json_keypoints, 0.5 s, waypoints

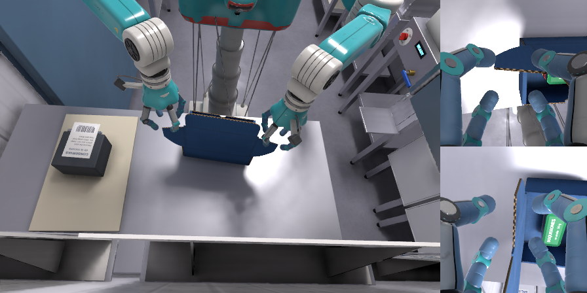R 583 -186 1109, 15 6 -99, -64 77 -5, 48, tips 0 -31 123, 31 0 123, 0 31 123, -31 0 123. L 611 93 1107, 15 -9 -99, 62 -76 16, 47, tips 0 30 123, 30 0 123, 0 -31 123, -30 0 123. Base. Camera 920 -84 1649, -45 6 -89, -3 100 8
{"right": {"points": [564.8, -193.5, 1227.8, 604.9, -212.2, 1111.2, 561.7, -160.0, 1107.7], "thumb": [0.0, -30.6, 123.3], "index": [30.6, 0.0, 123.3], "middle": [0.0, 30.7, 123.2], "ring": [-30.6, 0.0, 122.8]}, "left": {"points": [593.4, 103.6, 1225.6, 631.9, 67.0, 1112.9, 589.9, 118.6, 1101.9], "thumb": [0.0, 30.3, 122.8], "index": [30.4, 0.0, 123.3], "middle": [0.0, -30.5, 123.4], "ring": [-30.3, 0.0, 123.0]}, "base": [0.0, 0.0, 0.000]}

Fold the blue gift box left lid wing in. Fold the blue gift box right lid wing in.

{"right": {"points": [563.0, -191.4, 1206.4, 600.5, -206.9, 1089.7, 563.3, -161.9, 1086.4], "thumb": [0.0, -25.6, 123.3], "index": [25.6, 0.0, 123.3], "middle": [0.0, 25.7, 123.2], "ring": [-26.7, 0.0, 122.9]}, "left": {"points": [590.3, 106.5, 1203.7, 626.5, 73.4, 1090.4, 590.0, 118.0, 1080.8], "thumb": [0.0, 26.3, 122.8], "index": [25.4, 0.0, 123.3], "middle": [0.0, -24.6, 123.4], "ring": [-26.3, 0.0, 123.0]}, "base": [-0.2, 0.0, 0.001]}
